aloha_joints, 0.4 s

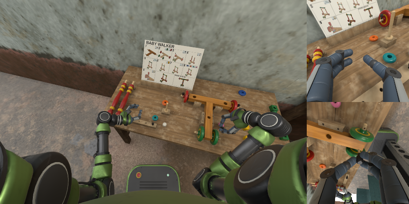R joints 48 -4 135 45 -108 153, 350 -374 199, 1 27 -96, -99 -13 -5, 5, tips 0 -10 145, 12 13 147, -12 11 147. L joints 11 -9 102 63 -93 2, 517 102 100, 74 -58 -34, -67 -68 -30, 23, tips 0 21 145, 12 -19 147, -12 -19 147. Torso joints 589. Base. Head 0 57. Camera 102 -1 841, 54 0 -84, 0 -100 0
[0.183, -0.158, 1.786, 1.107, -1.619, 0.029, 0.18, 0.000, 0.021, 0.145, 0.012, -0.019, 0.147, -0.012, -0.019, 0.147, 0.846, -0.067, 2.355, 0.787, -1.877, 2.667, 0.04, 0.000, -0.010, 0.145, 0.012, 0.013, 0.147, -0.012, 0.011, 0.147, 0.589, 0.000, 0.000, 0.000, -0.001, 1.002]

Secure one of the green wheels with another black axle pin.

[0.138, -0.137, 1.836, 0.900, -1.707, -0.166, 0.18, 0.000, 0.020, 0.145, 0.012, -0.019, 0.147, -0.012, -0.019, 0.147, 0.941, -0.090, 2.254, 0.753, -1.818, 2.576, 0.00, 0.000, -0.006, 0.144, 0.012, 0.007, 0.144, -0.012, 0.007, 0.145, 0.589, 0.000, 0.000, 0.000, -0.001, 1.002]
